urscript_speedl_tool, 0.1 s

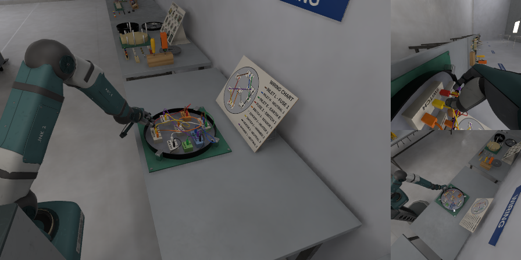R -197 683 860, 61 74 27, -40 0 92, 15, tips 15 26 124, 15 68 125, 7 44 73. Base. Camera 766, 0 65 76, 100 0 0

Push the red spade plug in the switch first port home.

speedl(in_tool([-0.002, 0.007, -0.019, 0.00, 0.00, 0.00]), a=5)
rq_move(214)
set_thumb([0.000, 0.000, 0.000])
set_index([0.000, 0.000, 0.000])
set_middle([0.000, 0.000, 0.000])
set_base([0.000, 0.000, 0.00])
